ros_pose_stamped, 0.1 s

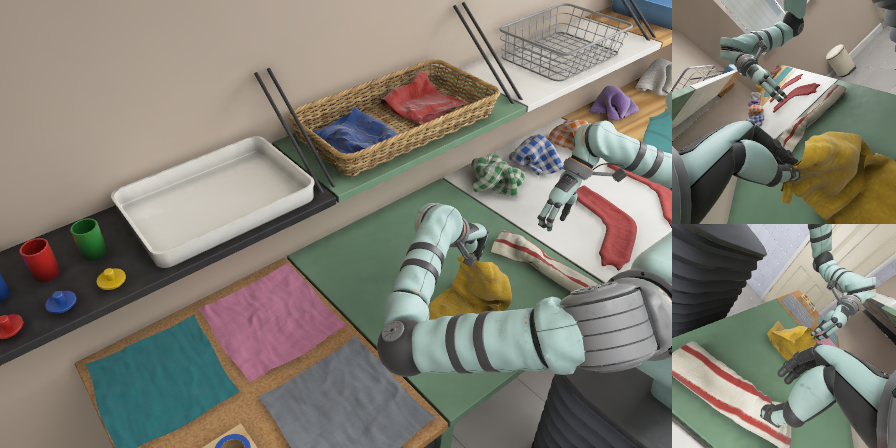R 426 -195 135, 0 0 -100, 1 100 0, 40, tips 12 13 104, 18 66 105, 3 66 105. L 460 33 132, 2 -16 -99, -11 98 -16, 0, tips 12 -30 106, 19 -40 105, 3 -39 106. Base. Camera -146 796 1028, 64 -42 -65, -58 -81 -4
right_pose: {position: {x: 0.4259, y: -0.1945, z: 0.1349}, orientation: {x: 0.003, y: 1.000, z: 0.001, w: 0.002}}
right_gripper: {position: 0.0398}
right_thumb: {thumb_x: 0.0124, thumb_y: 0.0134, thumb_z: 0.1044}
right_index: {index_x: 0.0181, index_y: 0.0658, index_z: 0.1049}
right_middle: {middle_x: 0.0033, middle_y: 0.0659, middle_z: 0.1053}
left_pose: {position: {x: 0.4599, y: 0.0333, z: 0.1324}, orientation: {x: -0.058, y: 0.995, z: -0.080, w: 0.004}}
left_gripper: {position: 0.0000}
left_thumb: {thumb_x: 0.0123, thumb_y: -0.0305, thumb_z: 0.1057}
left_index: {index_x: 0.0187, index_y: -0.0404, index_z: 0.1050}
left_middle: {middle_x: 0.0026, middle_y: -0.0389, middle_z: 0.1058}
base: {forward: 0.0000, left: 0.0000, turn_left: 0.000}

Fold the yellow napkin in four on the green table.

right_pose: {position: {x: 0.4259, y: -0.1947, z: 0.1349}, orientation: {x: 0.003, y: 1.000, z: 0.001, w: 0.002}}
right_gripper: {position: 0.0399}
right_thumb: {thumb_x: 0.0126, thumb_y: 0.0137, thumb_z: 0.1044}
right_index: {index_x: 0.0181, index_y: 0.0654, index_z: 0.1048}
right_middle: {middle_x: 0.0033, middle_y: 0.0655, middle_z: 0.1052}
left_pose: {position: {x: 0.4605, y: 0.0484, z: 0.1248}, orientation: {x: -0.058, y: 0.993, z: -0.106, w: 0.003}}
left_thumb: {thumb_x: 0.0140, thumb_y: -0.0504, thumb_z: 0.0981}
left_index: {index_x: 0.0160, index_y: -0.0282, index_z: 0.0992}
left_middle: {middle_x: 0.0039, middle_y: -0.0331, middle_z: 0.1026}
base: {forward: 0.0001, left: 0.0000, turn_left: 0.000}
